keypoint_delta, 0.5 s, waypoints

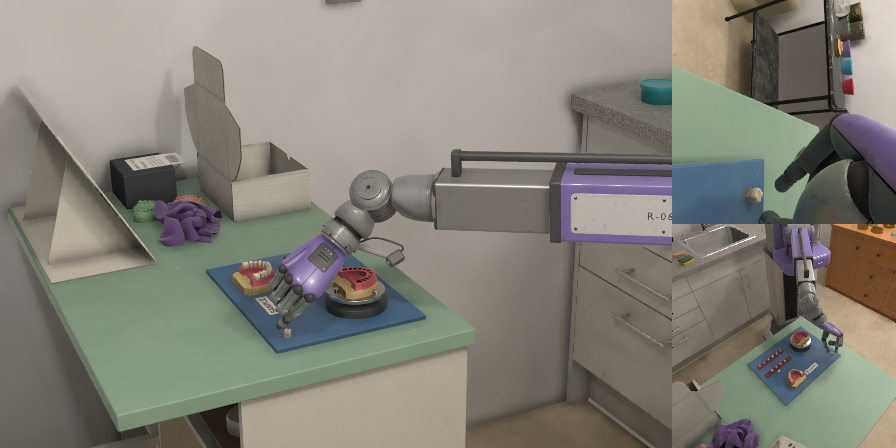R -92 769 1556, -53 82 22, -38 0 -92, 5, tips 15 30 122, 16 65 123, 6 36 87, -9 31 78, -19 32 71. Base. Camera 812, -1 37 93, 100 2 0

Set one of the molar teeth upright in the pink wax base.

R500518501497500494501500502t500500500i500500500m500500500r500500499l500500501 B500500500
